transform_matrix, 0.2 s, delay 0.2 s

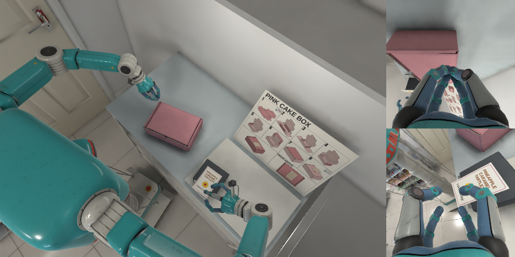R 257 -460 1000, -3 83 -56, 18 -55 -82, 44, tips 0 -29 123, 29 0 123, 0 28 123, -28 0 123. L 515 -9 979, 6 -48 -88, 63 70 -33, 0, tips 0 5 124, 6 0 125, 0 -6 123, -7 0 124. Base. Camera 115 -464 1886, 36 22 -91, 53 -85 0
right matrix: 0.984 0.177 -0.034 0.257 0.127 -0.549 0.826 -0.460 0.128 -0.817 -0.562 1.000; gripper: 0.044; thumb: 0.000 -0.029 0.123; index: 0.029 0.000 0.123; middle: 0.000 0.028 0.123; ring: -0.028 0.000 0.123
left matrix: -0.775 0.629 0.064 0.515 0.530 0.702 -0.475 -0.009 -0.343 -0.335 -0.878 0.979; gripper: 0.000; thumb: 0.000 0.005 0.124; index: 0.006 0.000 0.125; middle: 0.000 -0.006 0.123; ring: -0.007 0.000 0.124
base: 0.000 0.000 0.000

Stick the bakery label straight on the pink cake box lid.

right matrix: 0.998 0.030 0.053 0.243 -0.028 -0.543 0.839 -0.485 0.054 -0.839 -0.541 0.981; index: 0.029 0.000 0.124; middle: 0.000 0.029 0.123; ring: -0.029 0.000 0.124
left matrix: -0.775 0.629 0.064 0.516 0.530 0.702 -0.475 -0.009 -0.343 -0.335 -0.878 0.978; thumb: 0.000 -0.012 0.114; index: -0.018 0.000 0.108; middle: 0.000 0.014 0.110; ring: 0.014 0.000 0.109
